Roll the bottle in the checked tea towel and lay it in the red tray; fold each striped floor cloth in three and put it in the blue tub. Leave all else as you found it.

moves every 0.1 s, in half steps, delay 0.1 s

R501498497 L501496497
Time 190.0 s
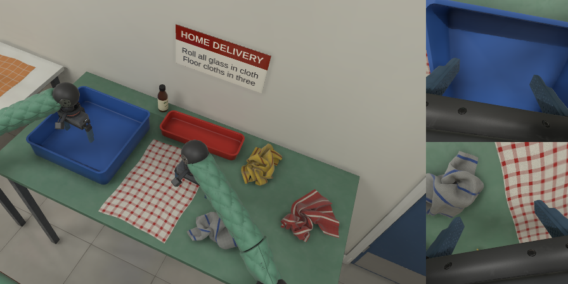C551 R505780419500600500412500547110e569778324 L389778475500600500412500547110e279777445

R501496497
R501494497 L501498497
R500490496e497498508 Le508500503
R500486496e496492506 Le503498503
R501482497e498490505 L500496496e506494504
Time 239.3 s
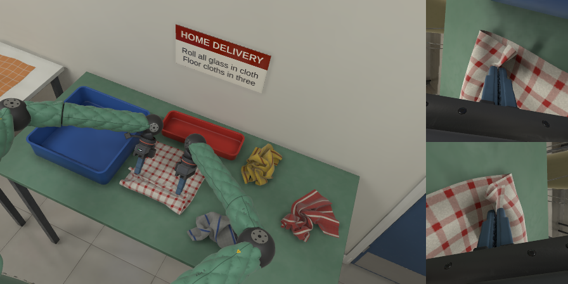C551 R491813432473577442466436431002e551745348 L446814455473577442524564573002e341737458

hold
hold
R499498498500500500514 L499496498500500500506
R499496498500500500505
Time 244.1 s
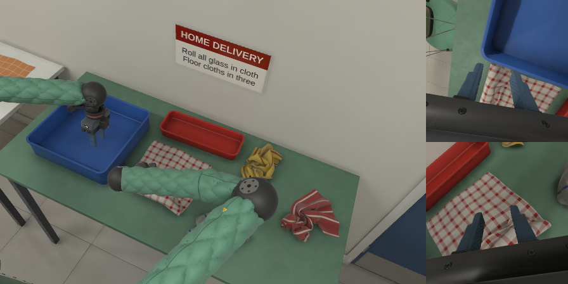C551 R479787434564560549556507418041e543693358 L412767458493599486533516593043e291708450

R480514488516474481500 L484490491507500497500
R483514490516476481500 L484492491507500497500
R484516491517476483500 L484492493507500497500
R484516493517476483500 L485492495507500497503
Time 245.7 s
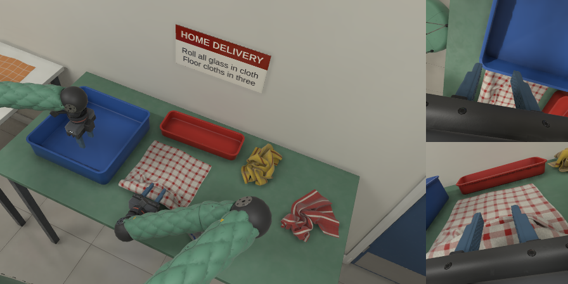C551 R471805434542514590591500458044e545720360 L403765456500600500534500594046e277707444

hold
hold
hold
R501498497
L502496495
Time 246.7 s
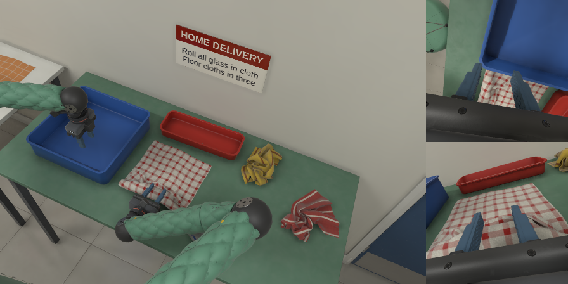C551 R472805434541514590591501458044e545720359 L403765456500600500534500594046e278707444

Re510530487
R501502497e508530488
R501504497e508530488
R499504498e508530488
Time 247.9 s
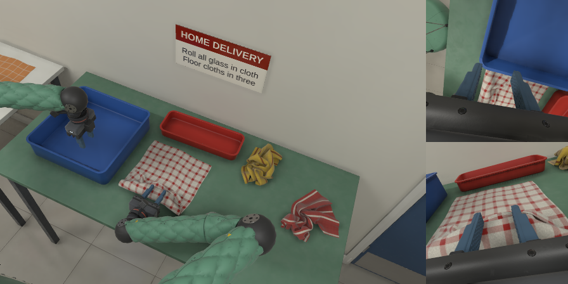C551 R471807434542514590591499458044e550732353 L403765456500600500534500594046e278707444

Re506528487
R505500502e510526483
R507500508497500503500e509516486
R508500514494500502500e507508491
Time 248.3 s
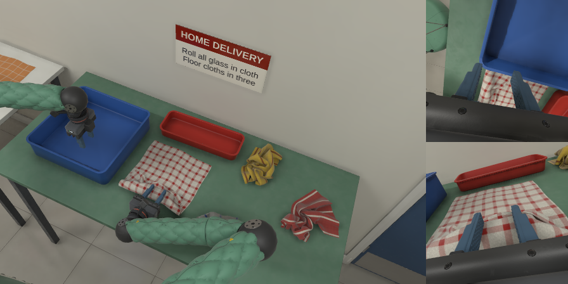C551 R472808435542515590591500458044e551736350 L403765456500600500534500594046e278707444

R509500518493500503500
R511500522493500503500
R511500522493500505500
R513502523491500506500
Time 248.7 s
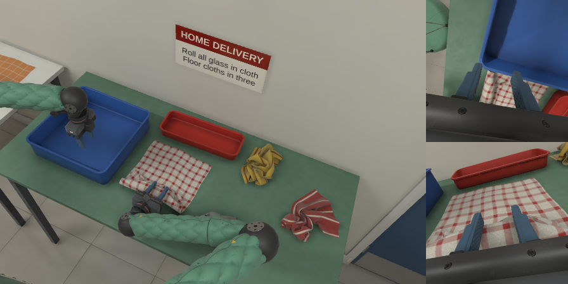C551 R473808439541520589591499458044e553736349 L403765456500600500534500594046e278707444

R513502523491500504500
R512502519491500504500
R509502518493500505500
R508502516495500504500
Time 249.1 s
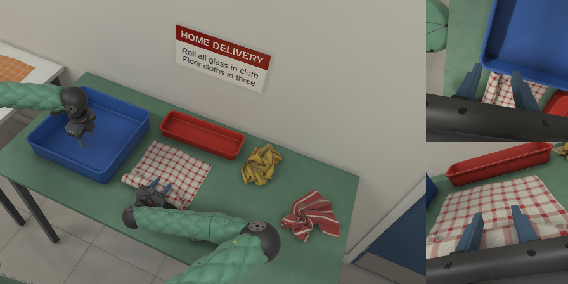C551 R476809444541528587591500458044e553734348 L403765456500600500534500594046e278707444

R506502510494498502500
R503500503
R502498499
hold
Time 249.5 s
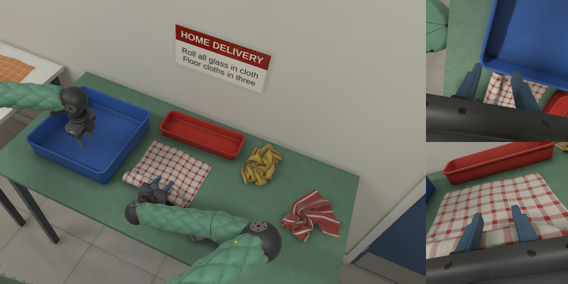C551 R477810447540531586591500458044e554733348 L403765456500600500534500594046e278707444

hold
R503498503498500501500e493494509
R506500509494500502500e493492509
R506502510493500505500
R507504512491500506500
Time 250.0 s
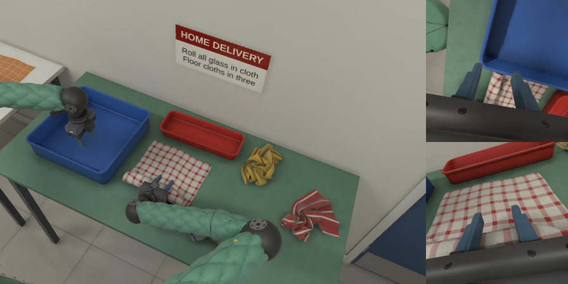C551 R478810448540533586591499458044e553731348 L403765456500600500534500594046e278707444

R508504514489500504500
R509504518489500504500
R509506518488500507500
R509506518488500507500
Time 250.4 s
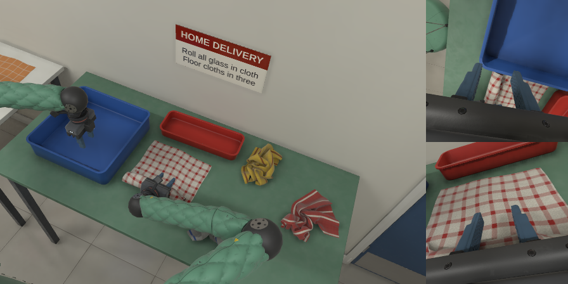C551 R479812452539540583591499458044e554730348 L403765456500600500534500594046e278707444

R510506515487500505500
R510506515489500504500
R508504514491500506500
R507504512491500506500
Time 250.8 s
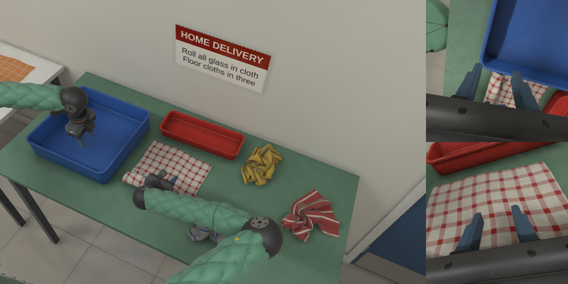C551 R481814456537549579591499458044e554728349 L403765456500600500534500594046e278707444

R506504510491500504500
R506504509493500503500
hold
hold
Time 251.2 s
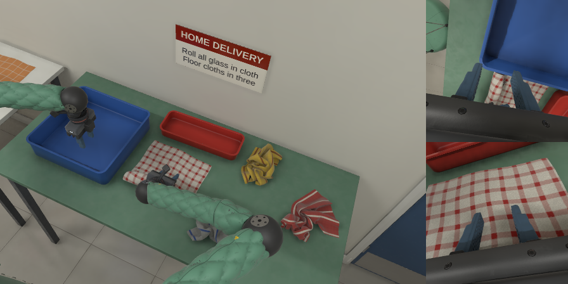C551 R482815459535555576591500458044e553727349 L403765456500600500534500594046e278707444

hold
hold
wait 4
R502486499507500497500
R501472497513500495500
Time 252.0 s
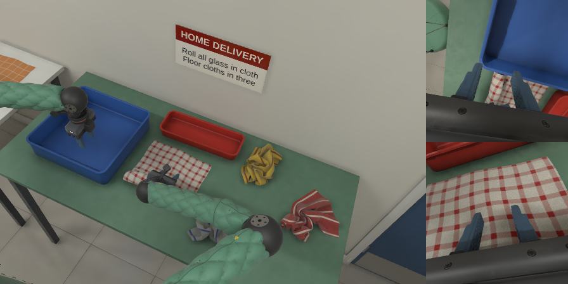C551 R483815459535556575591500458044e553727349 L403765456500600500534500594046e278707444

R500462496520500490500e494502507
R496458491525500488500
R489464478527500487500
R486474465525500488500
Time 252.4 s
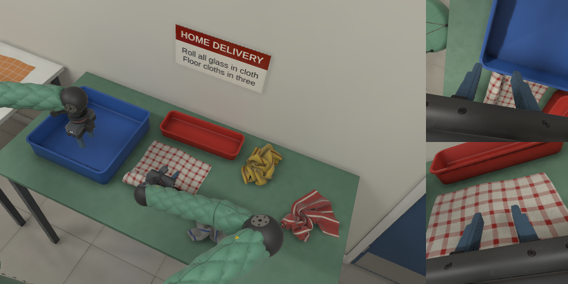C551 R482809458538543582591500458044e554726349 L403765456500600500534500594046e278707444

R481480452526500490500
R478482444526500490500
R479488448522500489500e490524508
R481494458520500490500
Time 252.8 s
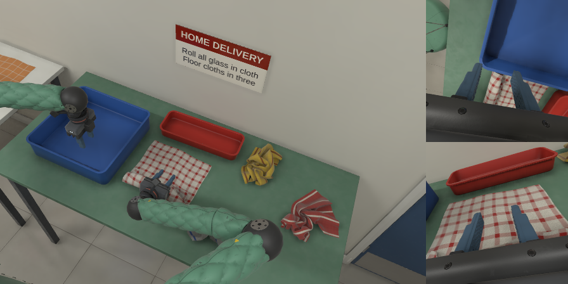C551 R479804449541524588591500458044e554731348 L403765456500600500534500594046e278707444

R486504469517500493500
R492514480511500496500
R497516488507502497500
R500512494
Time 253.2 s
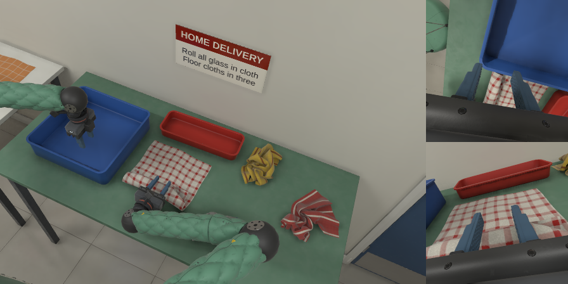C551 R475805443541512590591500458044e552736349 L403765456500600500534500594046e278707444

R501508497500500500500
R499504498
hold
hold
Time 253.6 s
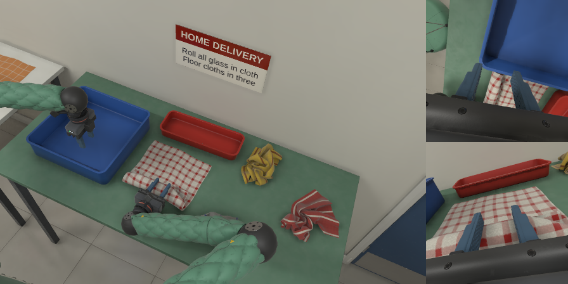C551 R475807442542510590591500458044e552738350 L403765456500600500534500594046e278707444

hold
R502500499
R504500505
R507500512
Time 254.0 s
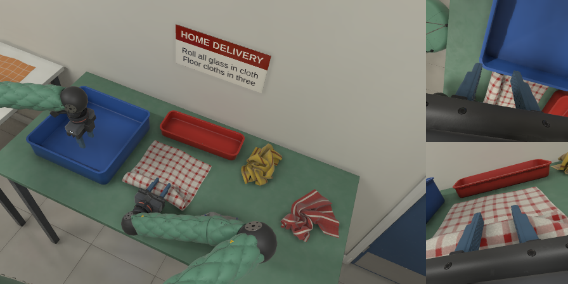C551 R475808443542510590591500458044e552738350 L403765456500600500534500594046e278707444

R509500518
R513500521e493494509
R513500521e493494509
R511500522
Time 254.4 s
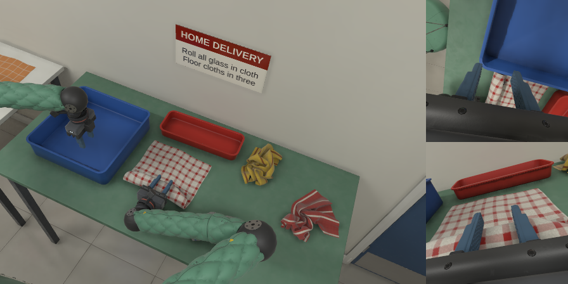C551 R477808447542510590591500458044e551737350 L403765456500600500534500594046e278707444

R513502521
R513502523
R513502523
R513502523
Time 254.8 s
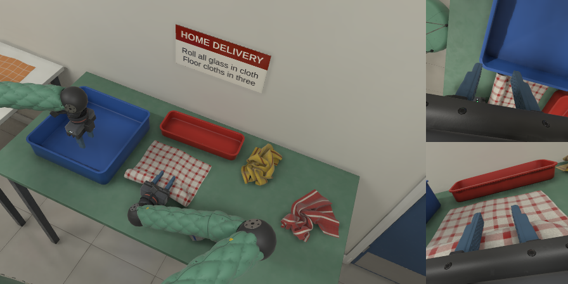C551 R480808452542510590591500458044e551736351 L403765456500600500534500594046e278707444

R513502521
R513502521
R513502521
R513502521
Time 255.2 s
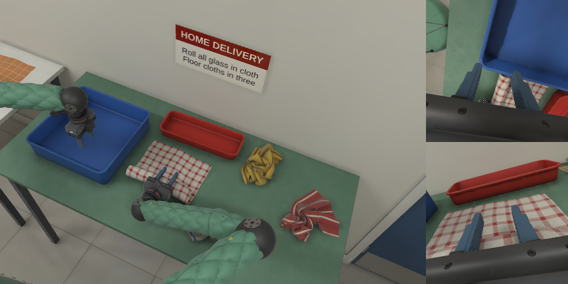C551 R482808458542511590591500458044e551736351 L403765456500600500534500594046e278707444

R513502521e490500513
R510502513
R505502507
R504502500
